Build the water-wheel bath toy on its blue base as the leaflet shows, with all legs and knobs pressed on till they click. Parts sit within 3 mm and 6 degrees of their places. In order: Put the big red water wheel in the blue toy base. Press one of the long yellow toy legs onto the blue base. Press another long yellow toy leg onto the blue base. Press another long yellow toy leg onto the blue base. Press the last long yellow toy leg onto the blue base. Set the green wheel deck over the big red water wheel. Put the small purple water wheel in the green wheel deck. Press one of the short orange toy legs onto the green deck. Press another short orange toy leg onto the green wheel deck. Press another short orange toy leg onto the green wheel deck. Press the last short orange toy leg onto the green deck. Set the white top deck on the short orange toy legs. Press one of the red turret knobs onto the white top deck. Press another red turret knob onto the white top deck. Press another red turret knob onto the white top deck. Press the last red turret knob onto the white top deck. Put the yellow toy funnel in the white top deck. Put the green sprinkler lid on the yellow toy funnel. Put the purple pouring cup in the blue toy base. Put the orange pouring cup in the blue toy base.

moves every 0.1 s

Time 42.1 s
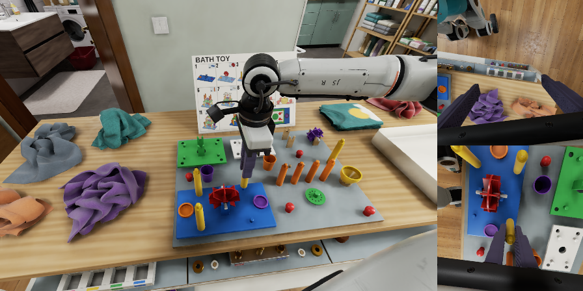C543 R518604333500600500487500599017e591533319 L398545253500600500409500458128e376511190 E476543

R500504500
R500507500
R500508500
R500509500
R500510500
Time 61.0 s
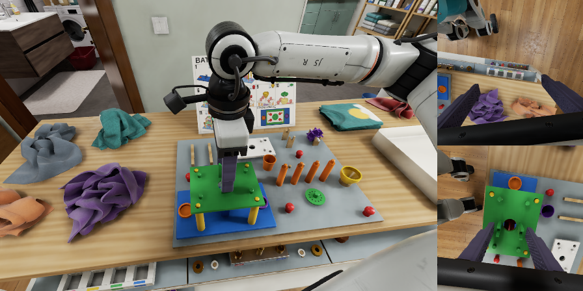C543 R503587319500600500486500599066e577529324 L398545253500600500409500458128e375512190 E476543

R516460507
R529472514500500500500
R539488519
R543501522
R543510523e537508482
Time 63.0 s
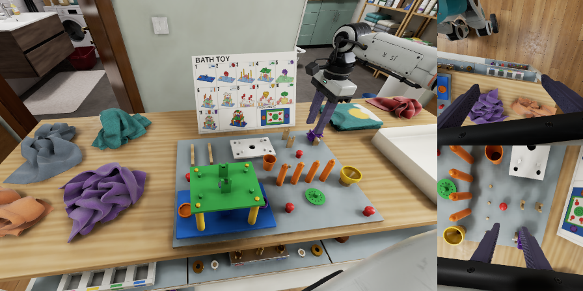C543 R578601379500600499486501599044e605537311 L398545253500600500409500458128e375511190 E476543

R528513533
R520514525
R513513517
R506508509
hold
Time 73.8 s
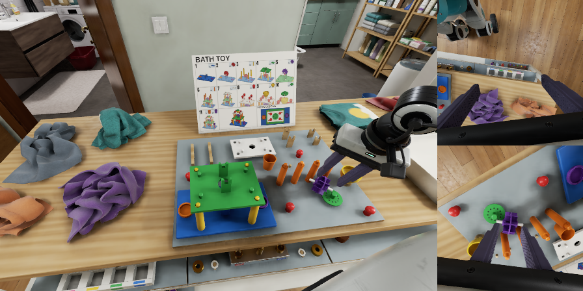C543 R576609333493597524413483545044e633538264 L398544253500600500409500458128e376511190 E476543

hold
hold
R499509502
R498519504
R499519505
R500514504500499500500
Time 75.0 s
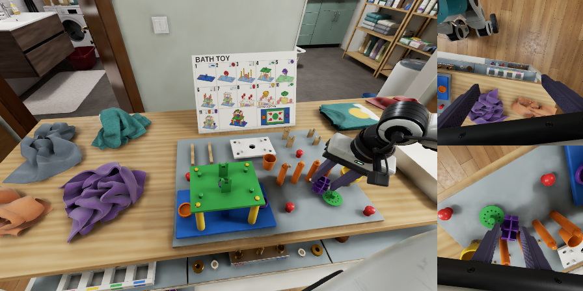C543 R575617335493597523412483545032e633538268 L398544253500600500409500458128e376511190 E476543

R500500500500500500468
hold
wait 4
R500485499
R500468499499502500500e502503495
R498458499498507500500e499505502
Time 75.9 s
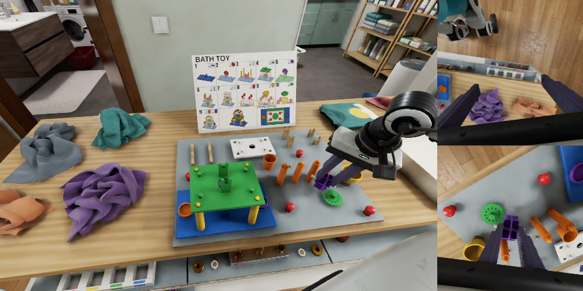C543 R575610334493597523413483546029e633538267 L398544253500600500409500458128e375511190 E476543

R495454498497511500500
R488455496496513499500
R480459492496514499500
R469469489496514500500
R460480487496513500500
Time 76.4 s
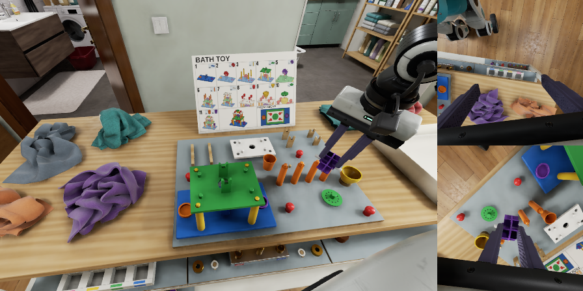C543 R568589332498598519425486565029e629538280 L398545253500600500409500458128e375511190 E476543

R455486487496513500500
R453488488496513501500
R453488489497514501500e466485544
R453487490497514501500e463483541
R453484492496514502500
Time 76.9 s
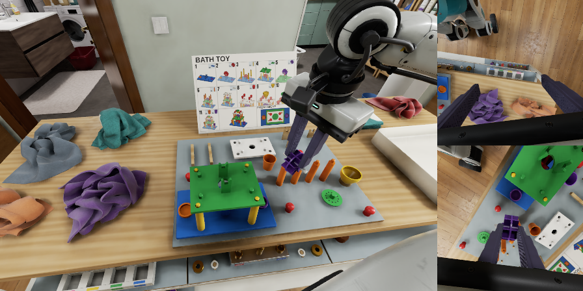C543 R543581325503599512444491583029e611531305 L398545253500600500409500458128e375511190 E476543

R454483493496513502500
R455482494497513502500
R455480494497514502500
R455481494497514502500e459478516
R457486495497513502500e464476510
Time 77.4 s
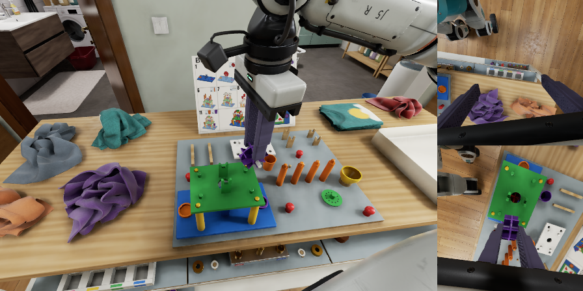C543 R515570320503600504471497596029e586522319 L398545253500600500409500458128e375511190 E476543

R465501497498511503500e473489507
R475516498499509503500e483500505
R487523499499507502500e493508504
R495522499499505501500e500510503
R499514500
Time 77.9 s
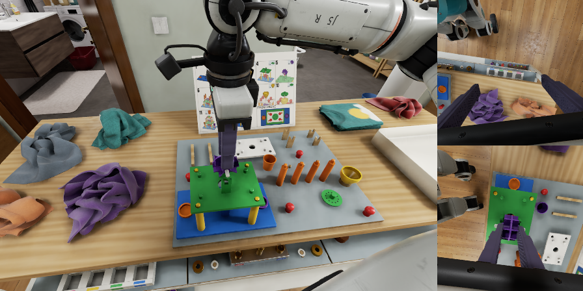C543 R503577319500600500487500599029e577521322 L398545253500600500409500458128e375512190 E476543

hold
hold
hold
R500502500
R500504500
R500506500
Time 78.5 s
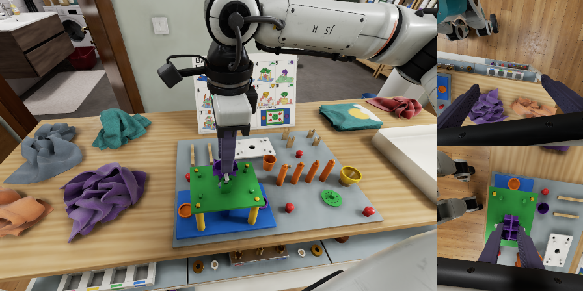C543 R503579319500600500487500599029e577522323 L398545253500600500409500458128e375512190 E476543

R500507500
R500508499
R500508499
R500508500
R500507501
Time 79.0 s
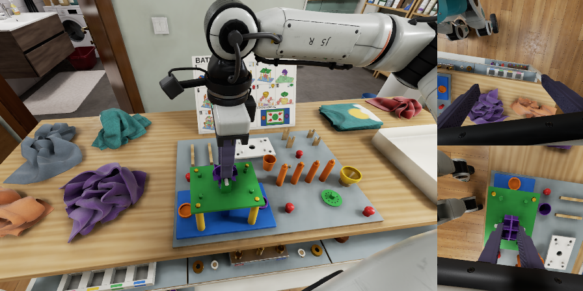C543 R503584319500600500487500599029e577524323 L398545253500600500409500458128e375512190 E476543

R500504500
hold
hold
hold
R500500500499500500513
hold
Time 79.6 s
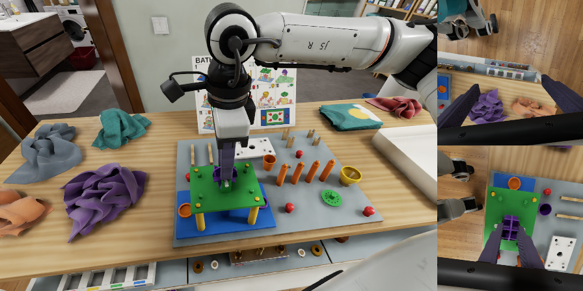C543 R503585319500600500487500599029e577525323 L398545253500600500409500458128e375512190 E476543

hold
hold
hold
hold
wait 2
R501487500
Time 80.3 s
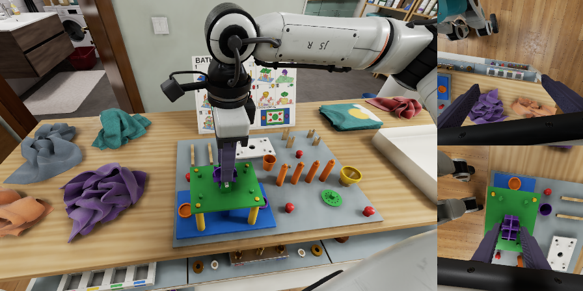C543 R503585319500600500487500599042e578525323 L398545253500600500409500458128e375512190 E476543

R504475502
R514479507
R526492513500500500492
R536505517
R540515518
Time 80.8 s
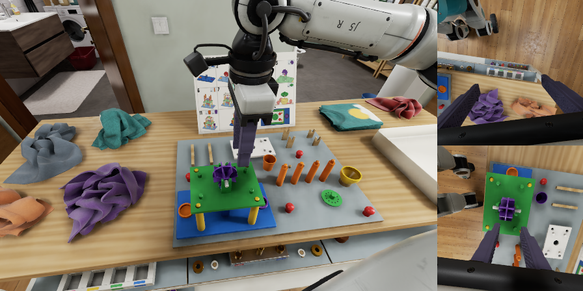C543 R511577323500600500487500599042e588524319 L398545253500600500409500458128e375512190 E476543

R540523517
R539527516
R538529516e532511480
R537528517e528509480
R535525519501500500500
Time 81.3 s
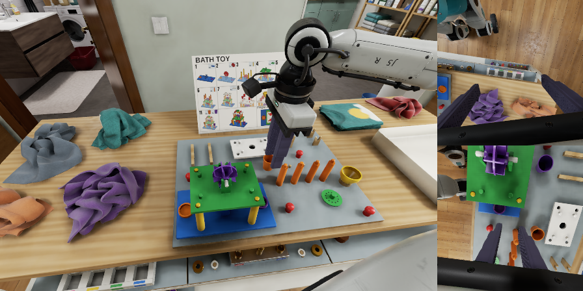C543 R535592334499600500487500599034e606532309 L398545253500600500409500458128e375512190 E476543

R533523520
R525520516
R516517511
R508510506
hold
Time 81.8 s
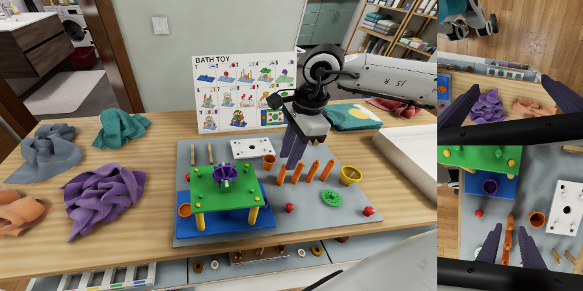C543 R547602341499600500487500599034e612536304 L398545253500600500409500458128e375512190 E476543

hold
hold
hold
R499517500500499500500
R499534500
R499535500
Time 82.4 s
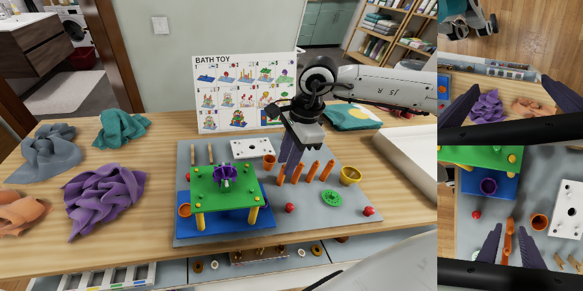C543 R547610341500600500486500599034e612538304 L398545253500600500409500458128e375512190 E476543

R499527500500500500500
R500515499
R500504500
hold
R500499500500500500466
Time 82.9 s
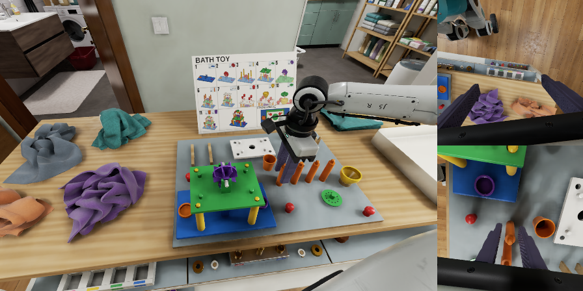C543 R547617341500600500486500599034e612540305 L398545253500600500409500458128e375512190 E476543

hold
hold
hold
hold
hold
R500485500
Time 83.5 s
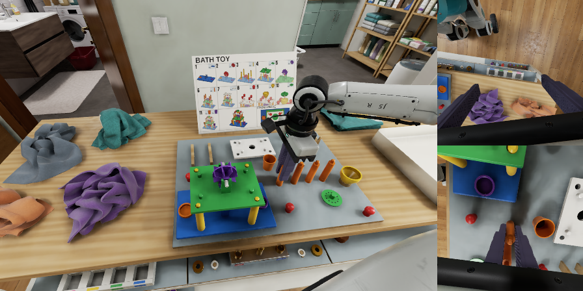C543 R547617341500600500486500599018e611540305 L398545253500600500409500458128e375512190 E476543

R498470501
R488464503
R476465505
R466471506e472487523
R459476506
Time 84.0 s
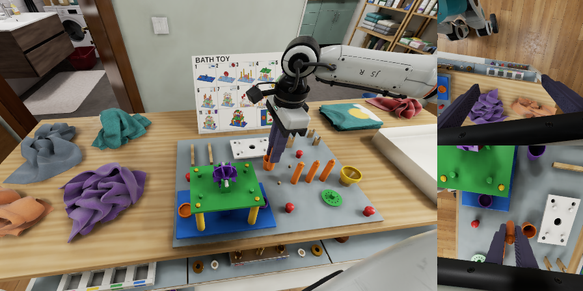C543 R537600343500600500486500599018e605535311 L398545253500600500409500458128e375512190 E476543

R457478504
R456479501
R457479498
R457479495
R457479491
